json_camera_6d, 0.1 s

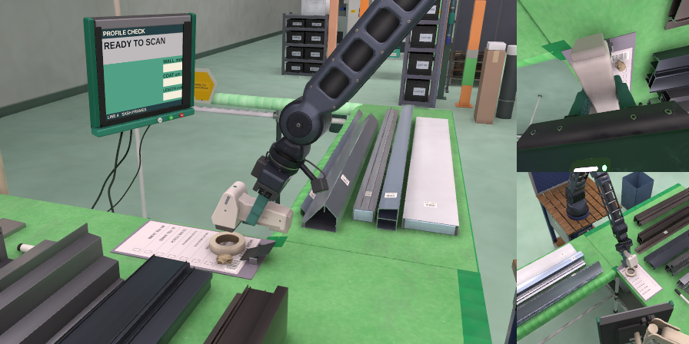R -3 84 963, -40 80 45, -32 34 -89, 38. Camera 526, 0 -93 -36
{"arm": {"position": [-0.003, 0.084, 0.963], "rotation": [0.859, 0.497, -0.119, -0.319, 0.339, -0.885], "gripper": 0.038}}

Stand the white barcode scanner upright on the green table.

{"arm": {"position": [0.061, 0.092, 0.934], "rotation": [0.840, 0.533, -0.101, -0.318, 0.333, -0.887], "gripper": 0.031}}
